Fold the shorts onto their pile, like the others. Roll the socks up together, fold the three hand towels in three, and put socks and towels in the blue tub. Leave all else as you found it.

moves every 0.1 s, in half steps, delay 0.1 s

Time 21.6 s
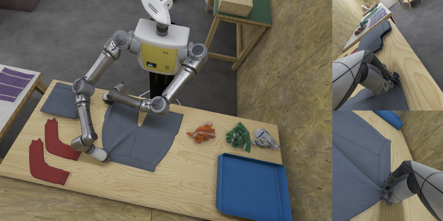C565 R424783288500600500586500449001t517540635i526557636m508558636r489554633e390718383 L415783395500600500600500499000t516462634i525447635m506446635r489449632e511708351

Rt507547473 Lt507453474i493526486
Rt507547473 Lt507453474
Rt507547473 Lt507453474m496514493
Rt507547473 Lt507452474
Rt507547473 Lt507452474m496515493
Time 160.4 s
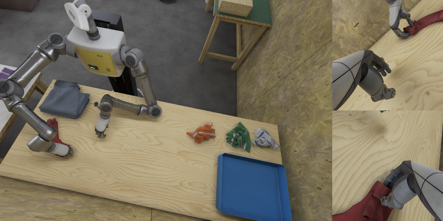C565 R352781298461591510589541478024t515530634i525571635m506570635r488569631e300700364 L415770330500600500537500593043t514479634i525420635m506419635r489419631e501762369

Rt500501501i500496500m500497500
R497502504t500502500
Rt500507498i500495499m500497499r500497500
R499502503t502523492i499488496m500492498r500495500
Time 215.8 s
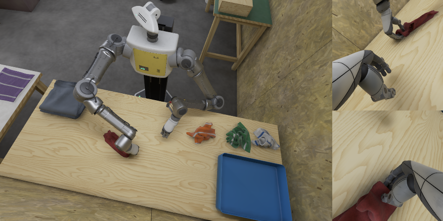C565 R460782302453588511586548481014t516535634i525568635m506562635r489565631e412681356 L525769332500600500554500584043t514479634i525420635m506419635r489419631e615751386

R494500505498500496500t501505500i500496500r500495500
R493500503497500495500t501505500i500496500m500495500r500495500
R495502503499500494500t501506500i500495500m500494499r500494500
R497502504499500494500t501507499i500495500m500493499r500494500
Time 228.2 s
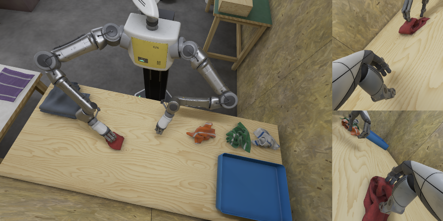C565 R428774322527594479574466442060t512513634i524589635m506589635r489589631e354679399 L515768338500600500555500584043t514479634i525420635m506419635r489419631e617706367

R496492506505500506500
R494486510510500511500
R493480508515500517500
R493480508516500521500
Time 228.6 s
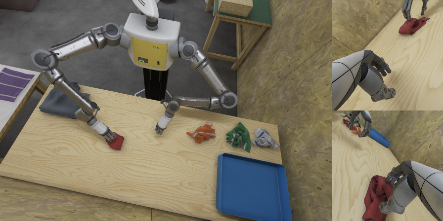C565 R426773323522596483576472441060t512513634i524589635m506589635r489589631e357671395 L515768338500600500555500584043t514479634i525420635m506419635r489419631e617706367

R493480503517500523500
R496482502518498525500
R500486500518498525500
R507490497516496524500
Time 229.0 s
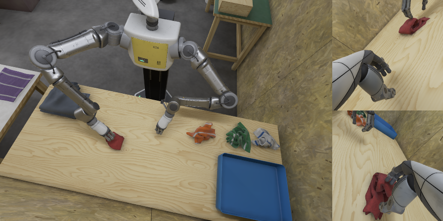C565 R425770324507600495579492439060t512513634i524589635m506589635r489589631e370650381 L515768338500600500555500584043t514479634i525420635m506419635r489419631e617706367

R518494491513490523500
R529496486512484521500
R538496482510484517500
R541498483508488516500
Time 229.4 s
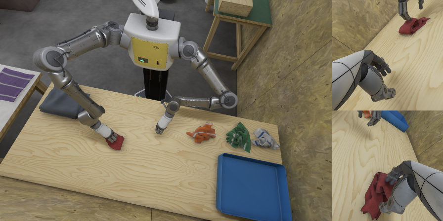C565 R428769322491600505583510446060t512513634i524589635m506589635r489589631e388640370 L515768338500600500555500584043t514479634i525420635m506419635r489419631e617706367

R541498483507488514500
R542496480506488513500
R540498481505490511500
R540498481506490513500
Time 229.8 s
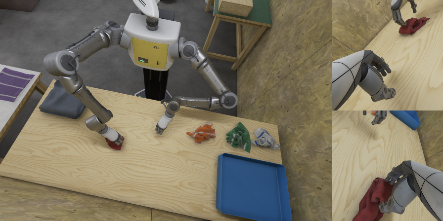C565 R438769317480598509586522455060t512513634i524589635m506589635r489589631e406638362 L515768338500600500555500584043t514479634i525420635m506419635r489419631e617706367

R540498481508488512500
R538498482509486514500
R532500487509484518500e534524484
R524504491509486520500
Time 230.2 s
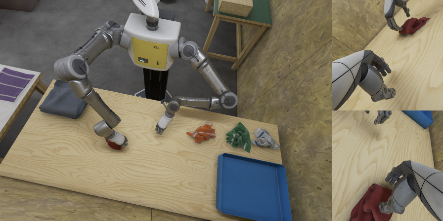C565 R444769314470595512587533464060t512513634i524589635m506589635r489589631e413640359 L515768338500600500555500584043t514479634i525420635m506419635r489419631e617706367

R515516495508492523500
R508528498508498523500e551538481
R507538501506500522500e536548483
R504538503505500515500e523548487
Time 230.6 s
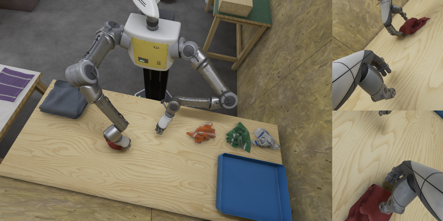C565 R447773313454587517582549471060t512513634i524589635m506589635r489589631e423645356 L515768338500600500555500584043t514479634i525420635m506419635r489419631e617706367

R501530502503500512500e515542491
R499520503502500508500e505530496
Re501518497
hold
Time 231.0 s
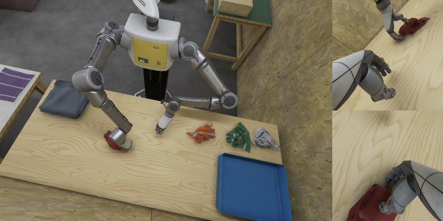C565 R447779313447583519578556472060t512513634i524589635m506589635r489589631e427652354 L515768338500600500555500584043t514479634i525420635m506419635r489419631e617706367

hold
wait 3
R496500502
hold
hold
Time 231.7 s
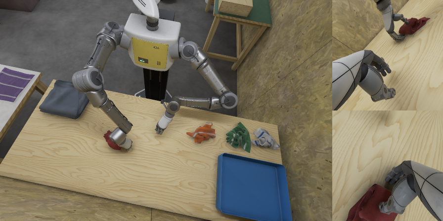C565 R447779313447583519578556472060t512513634i524589635m506589635r489589631e427653354 L515768338500600500555500584043t514479634i525420635m506419635r489419631e617706367

hold
R495500504t500502500i500498500m500499500r500499500
R494500507t501506500i500495500m500496500r500495500e487510500
R494502507e482514500
R494502505499502498500t501505500i500495500m500496500r500495500e480514500
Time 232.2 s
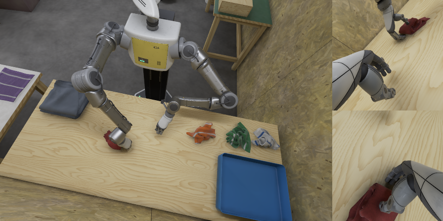C565 R446779313447583519578556472052t513517634i524585635m506586635r489585631e425653354 L515768338500600500555500584043t514479634i525420635m506419635r489419631e617706367

R493502503t501504500i500495500m500496500r500495500e477514502
R493502503499500498500m500496500r500495500e475514503
R495502504t500503500i500496500m500496500r500495500e481514502
R495502504499500498500t500503500i500496500m500496500r500495500e481514502
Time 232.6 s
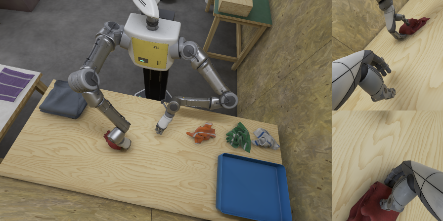C565 R445780313448583519578555472044t514521634i524580635m506581635r489580632e422654354 L515768338500600500555500584043t514479634i525420635m506419635r489419631e617706367

R495502504i500496500m500496500r500495500e479514503
R494502505498500496500t500503500i500496500m500496500r500495500e477516502
R495502504t500503500i500496500m500496500r500495500e478514504
R495502504t501503500i500496500m500496500r500494500e478516504
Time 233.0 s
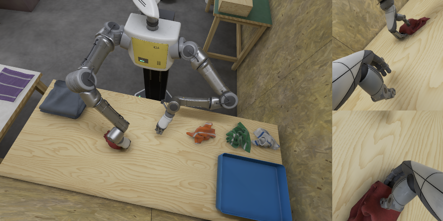C565 R445781314450584519579554471036t514523634i524575635m506577635r489574632e418656355 L515768338500600500555500584043t514479634i525420635m506419635r489419631e617706367

R495502503498500496500t501504500i500496500m500496500r500494500
R495502504i500496500m500496500r500494500
R494502505497500495500t501504500i500496500m500496500r500494500
R494502505497500495500t501504500i500496500m500496500r500494500
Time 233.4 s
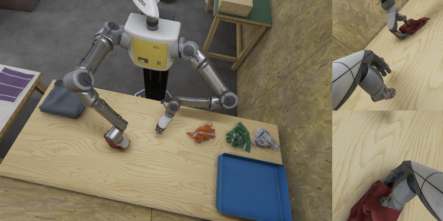C565 R444781314451585518580552471028t515526634i524571635m506572635r489567632e414657355 L515768338500600500555500584043t514479634i525420635m506419635r489419631e617706367

R492502506497500493500t501504500i500496500m500496500r500494500
R494502505497500493500t501504500i500496500m501496500r500494500
R493502503497500493500t501505500i500496500m501496500r500494500
R495502503498500492500t501505500i500495500m500496500r500494499
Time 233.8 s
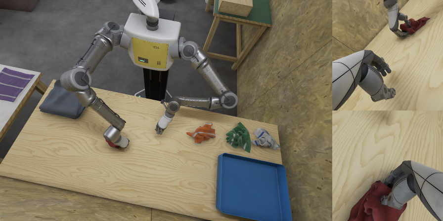C565 R443782314455588516583547470021t515529634i524566635m507567635r489560632e411657356 L515768338500600500555500584043t514479634i525420635m506419635r489419631e617706367

R497502504498500492500t501506500i500495500m500496500r500493499
R497502504497500493500t501507500i500495500m500496500r500494499
R497500504497500493500t500502499i500494499m500495500
R497500504497500493500i500493499m500495500
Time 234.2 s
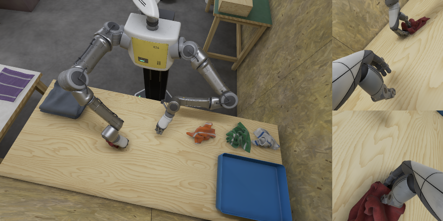C565 R443782314460591514585542469016t515530635i525563636m507563635r489554632e408658357 L515768338500600500555500584043t514479634i525420635m506419635r489419631e617706367

R495500504497500493500i500493500m500495500
R495500504497500495500i500494500m500494500r500498500
Ri500493499m500494500
Ri499493498m500493499
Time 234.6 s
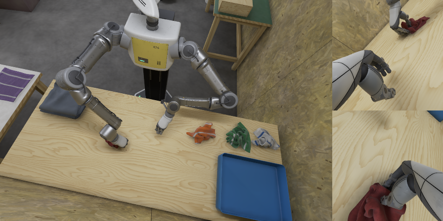C565 R443782314464592513587538468014t515527635i526557637m507558636r489553632e405658358 L515768338500600500555500584043t514479634i525420635m506419635r489419631e617706367

Rt501512498i498492498m499496498
Rt504531491i496485493m499492495
Rt506546481i493477489m499488493
Rt507550476i492475487m499486492
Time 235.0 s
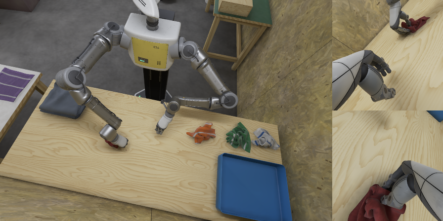C565 R443782314464592513587538468009t515529635i527552635m507555635r489552632e404658358 L515768338500600500555500584043t514479634i525420635m506419635r489419631e617706367

Rt507550476m498485492
Rt507550476i492476487m497484492
Rt507550475i492476486
Rt507551475m499483491
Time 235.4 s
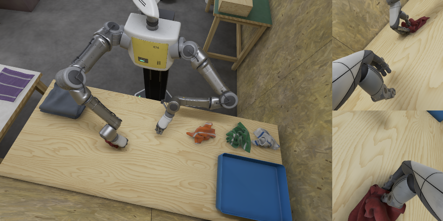C565 R443782314464592513587538468006t515530635i525551635m505555636r489553632e404658358 L515768338500600500555500584043t514479634i525420635m506419635r489419631e617706367

Rt507551475
Rt507551475
Rt507551475
Rt507551475
R500502504501500497500t507551475
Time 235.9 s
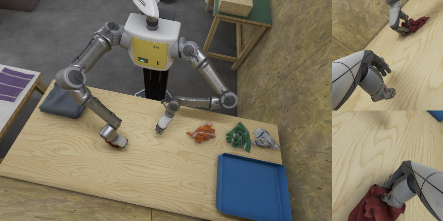C565 R443782314464592513587538468006t515531635i525552635m508555637r489553632e404658358 L515768338500600500555500584043t514479634i525420635m506419635r489419631e617706367

Rt507551475
Rt507551475
Rt507551475
Rt507551474
Rt507551474
Rt507551474
Rt507551474
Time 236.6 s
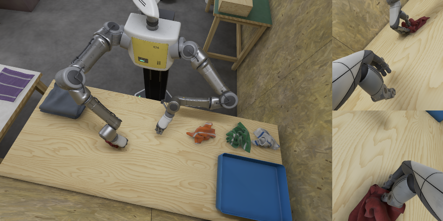C565 R443782314465593513587538468006t515531635i525552635m508555637r489553632e404658359 L515768338500600500555500584043t514479634i525420635m506419635r489419631e617706367

Rt507551474
Rt507551474
Rt507551474
Rt507551474
R499500503t507551474 L500490500
R500498500499500498500t507551474 L503476496
R500494496498500496500t507551474 L507458492
R501490488497500495500t507551474 L512440488
R499490485497500493500t507551474 L515430484
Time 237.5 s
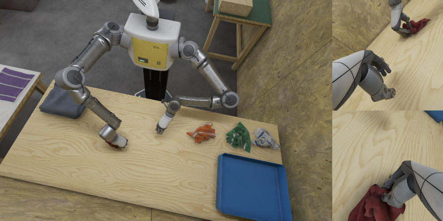C565 R443781313466593513587537468006t515531635i525552635m508555637r489553632e403658359 L516764337500600500555500584043t514479634i525420635m506419635r489419631e619703367

R500490480497500493500t507551474 L518426483499498498500
R498492481499500494500t507551475 L517434483e511436490
R498494486t507551475 L511448486e509442491
R499498487498498496500t507551474 L510460489e505440491
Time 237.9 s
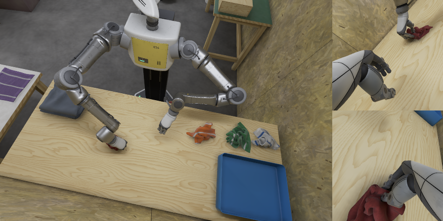C565 R443779308470595511589532468006t515532635i526552635m508555637r489553632e399662360 L520748333500600499554500584043t514479634i525420635m506419635r489419631e622687365

R499498487t507551474 L508464489e498396481
R498498481499500498500t507551474 L514456487e493352481
R498498472t507551474 L521442479e495352498
R498500463t507551474 L526434475e501390517
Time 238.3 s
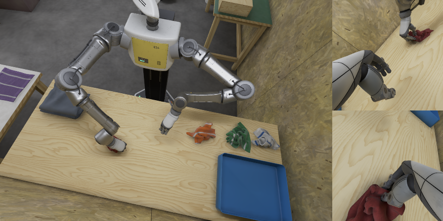C565 R443779305471595511590531468006t515532635i526552635m508555637r489553632e398664360 L522741330500600499554500584043t514479634i525420635m506419635r489419631e622669363

R498498454t507551474 L527432474
R498498459t507551474 L527442476
R496498469t507551474 L519456480
R498500481t507551474e520514495 L510474489
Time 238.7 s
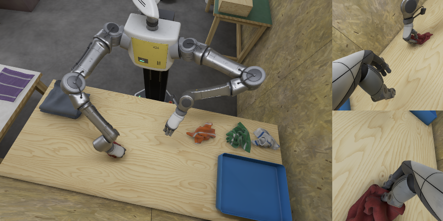C565 R443779295472595511590530468006t515532635i526552635m508555637r489553632e402673359 L529727324500600500554500584043t514479634i525420635m506419635r489419631e625649369

Rt507551474e514508496 L503488496
Rt507551474
Rt507551474
Rt507551474
